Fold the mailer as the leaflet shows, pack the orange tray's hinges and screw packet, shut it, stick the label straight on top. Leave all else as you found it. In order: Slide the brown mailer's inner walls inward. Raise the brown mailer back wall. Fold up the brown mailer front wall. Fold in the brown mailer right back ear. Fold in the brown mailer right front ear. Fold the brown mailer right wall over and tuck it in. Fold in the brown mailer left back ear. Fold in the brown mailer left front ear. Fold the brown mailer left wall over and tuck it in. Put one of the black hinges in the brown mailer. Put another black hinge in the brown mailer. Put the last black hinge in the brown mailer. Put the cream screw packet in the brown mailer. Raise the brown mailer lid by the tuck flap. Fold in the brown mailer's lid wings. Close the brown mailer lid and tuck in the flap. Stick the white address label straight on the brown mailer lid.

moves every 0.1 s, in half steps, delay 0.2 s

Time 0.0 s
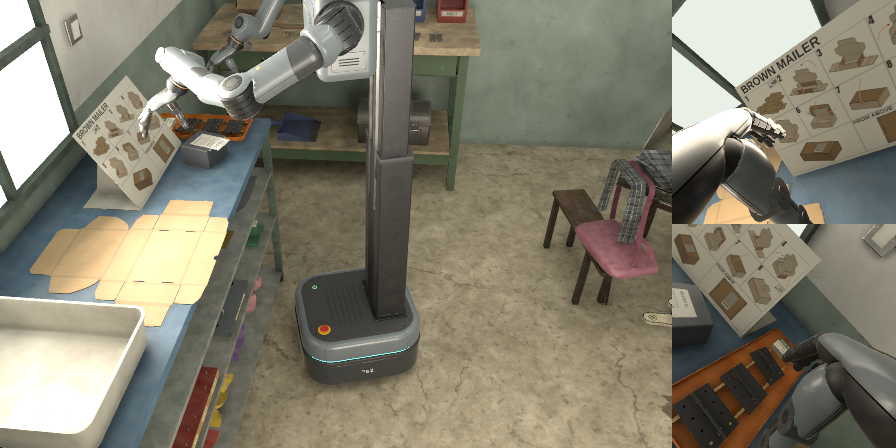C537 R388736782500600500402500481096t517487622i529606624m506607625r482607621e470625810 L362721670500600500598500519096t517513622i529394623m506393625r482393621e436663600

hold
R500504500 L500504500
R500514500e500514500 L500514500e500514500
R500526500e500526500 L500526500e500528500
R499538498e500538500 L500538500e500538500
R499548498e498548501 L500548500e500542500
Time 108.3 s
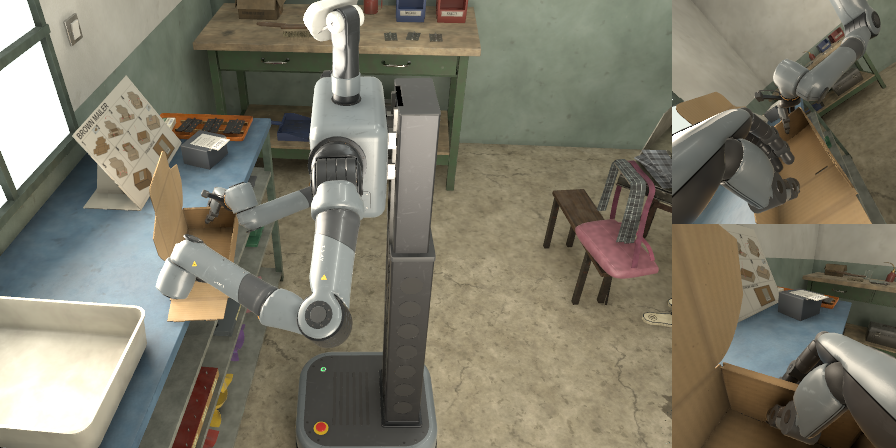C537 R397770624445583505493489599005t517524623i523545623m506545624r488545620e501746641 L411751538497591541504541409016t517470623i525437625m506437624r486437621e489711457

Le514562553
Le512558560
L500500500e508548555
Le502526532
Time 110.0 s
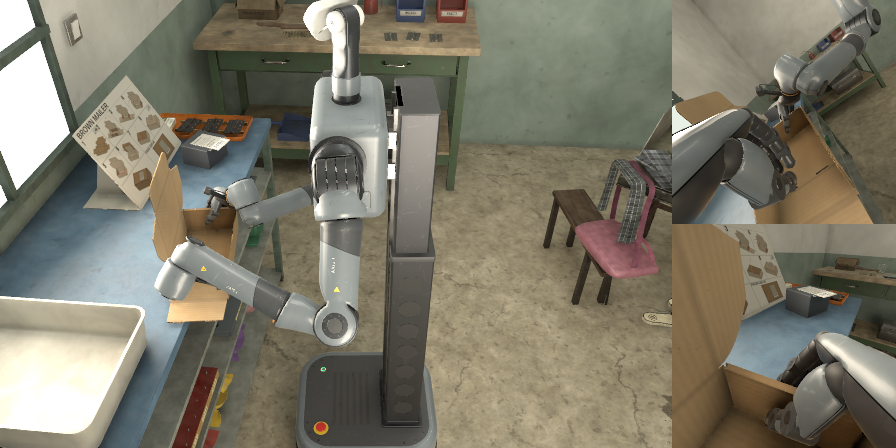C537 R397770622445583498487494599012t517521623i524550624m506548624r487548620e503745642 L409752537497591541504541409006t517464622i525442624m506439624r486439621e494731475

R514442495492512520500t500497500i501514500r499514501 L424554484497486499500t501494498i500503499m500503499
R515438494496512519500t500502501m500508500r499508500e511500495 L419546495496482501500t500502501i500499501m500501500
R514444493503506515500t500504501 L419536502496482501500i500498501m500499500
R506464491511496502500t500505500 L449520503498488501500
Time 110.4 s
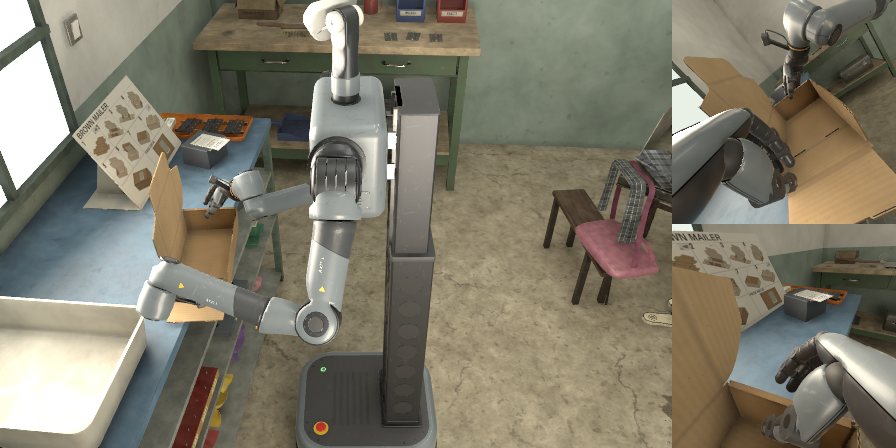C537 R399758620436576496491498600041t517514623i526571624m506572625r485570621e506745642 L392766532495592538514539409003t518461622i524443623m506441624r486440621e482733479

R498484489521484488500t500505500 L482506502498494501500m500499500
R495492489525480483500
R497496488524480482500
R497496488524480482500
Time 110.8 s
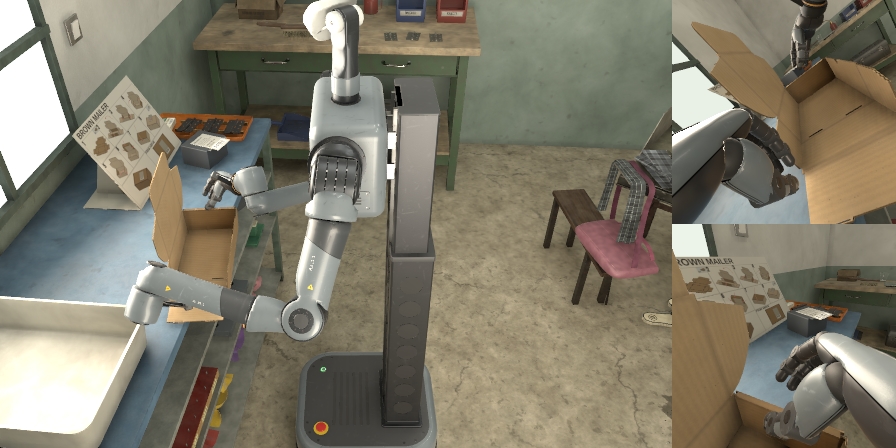C537 R400753619438579500483487598037t517519624i526572624m506572625r485573621e504745642 L385768533493593537519537409010t517467624i525440625m506440624r486440621e477733481

R495496489525480483500e471498515
R495496489525480483500e468498514
R494496487524480482500e471498510
R495496486524480482500
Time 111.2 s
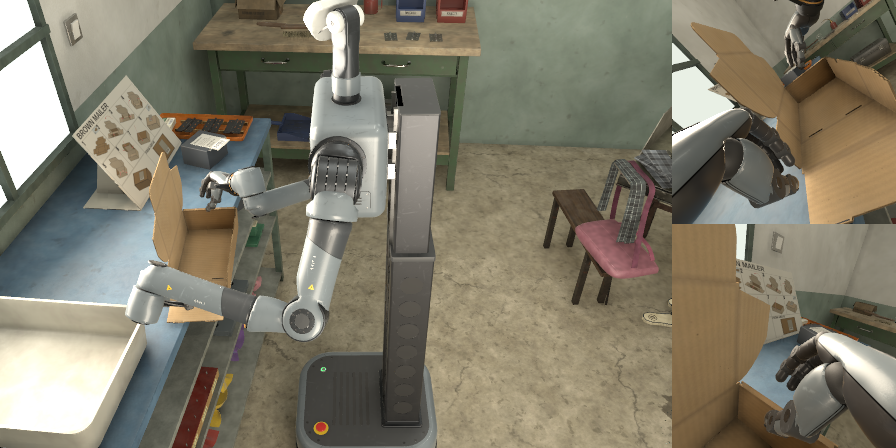C537 R399752616449586507466473590036t517520624i526572624m506572625r485573621e499745645 L385768533493593537520537409010t517467624i525440625m506440624r486440621e477733481

R495496486525480483500
R497498488525480483500
R497500488524480482500e493502486
R497502485524480482500e495504482
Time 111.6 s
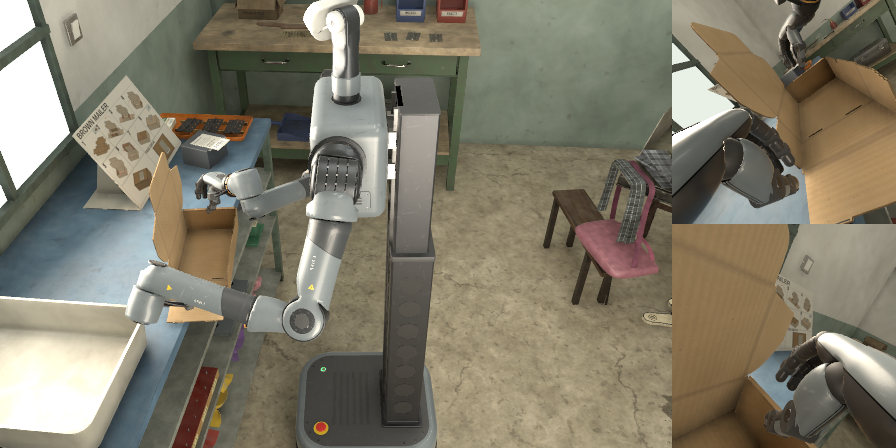C537 R398752614459590517449462577036t517520624i526572624m506572625r485573621e492744647 L385768533492593537520537409010t517467624i525440625m506440624r486440621e477733481

R499504484522480483500
R497506485513476484500
R497508488502470484500
R499512488496468483500
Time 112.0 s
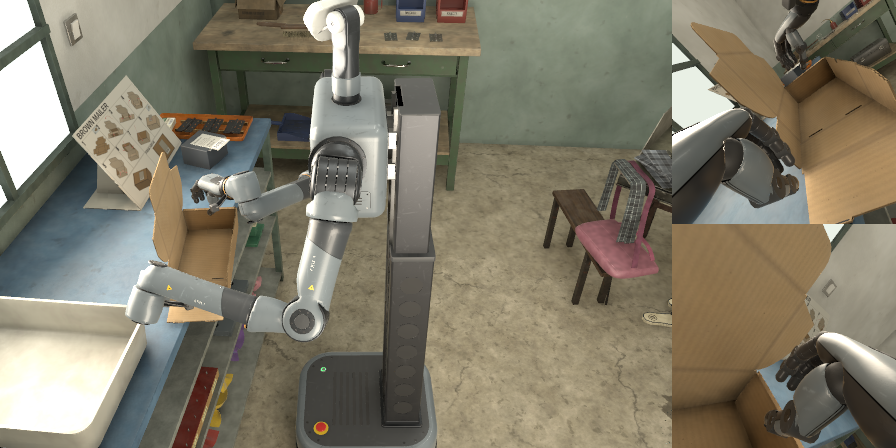C537 R398753610469591526430460559036t517520624i526572624m506573625r485573621e489744646 L385768533493593537520537409010t517467624i525440625m506440624r486440621e477733481

R499514488493468483500
R500516486493468483500
R499518484493468483500
R499518484493468483500
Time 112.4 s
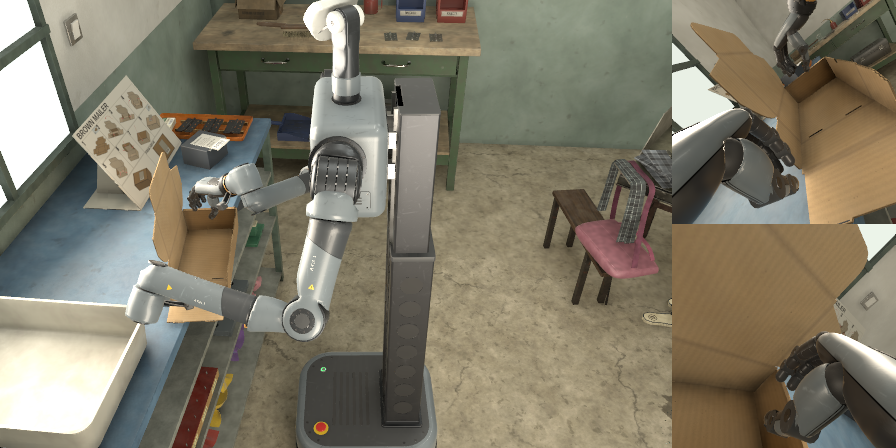C537 R398756608475595517415470543036t517520624i526572624m506573625r485573621e491744650 L385768533493593537520537409010t517467624i525440625m506440624r486440621e477733481

R498518487493468486500e496490527
R500518486493468486500e494490526
R499518484493468483500e492490520
R497518485493470483500e488490518
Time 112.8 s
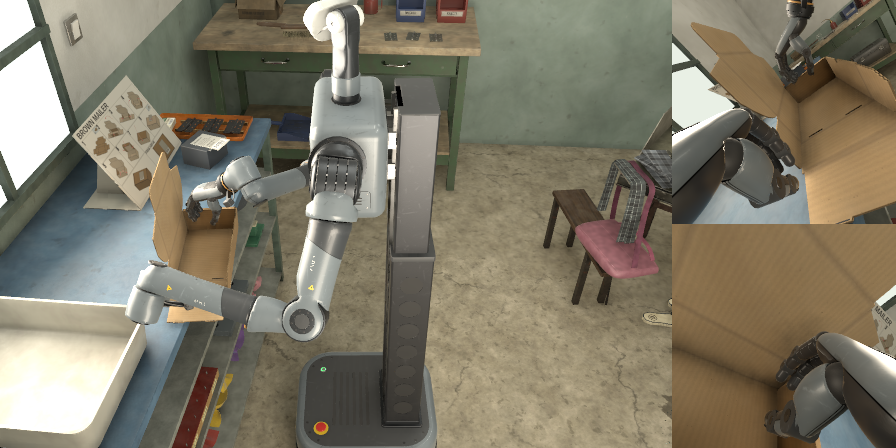C537 R398761603486599507403485519036t517520624i526572624m506573625r485573621e491742656 L385768533493593537520537409010t517467624i525440625m506440624r486440621e477733481

R497522485494470485500
R499542488495476489500
R500558493497486492500
R501542497
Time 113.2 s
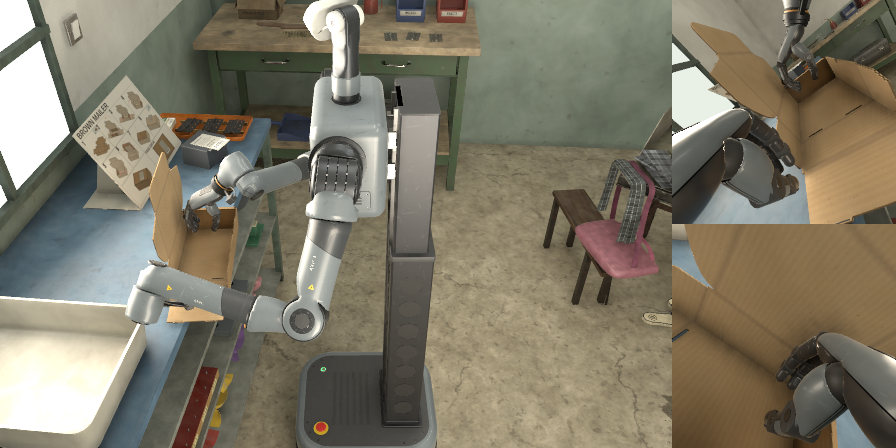C537 R398765600496600501400496499036t517520624i526572624m506573625r485573621e489740659 L385768533493593537520537409010t517467624i525440625m506440624r486440621e477733481

hold
R500500500498500501500
hold
hold
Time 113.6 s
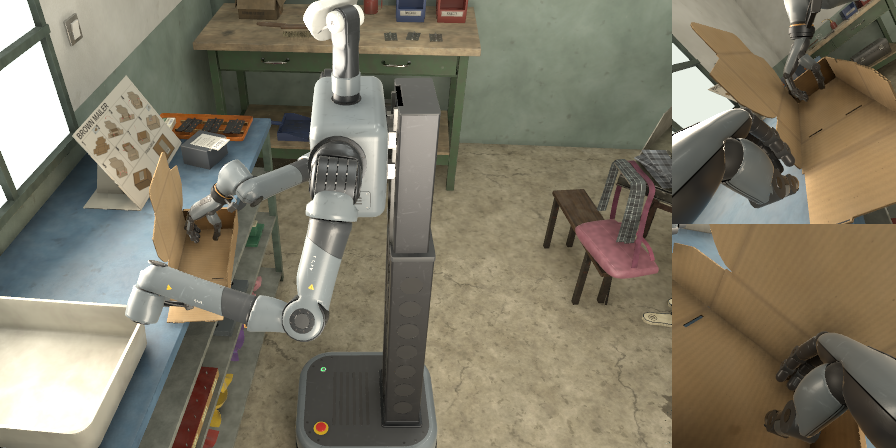C537 R398772599499600500400499495036t517520624i526572624m506573625r485573621e490740660 L385768533493593537520537409010t517467624i525440625m506440624r486440621e477733481

R500510500 L458510509492486498500
R502520499 L423518521486474497500
R499526498 L439516549494482499500
R499526498 L474510568504494502500
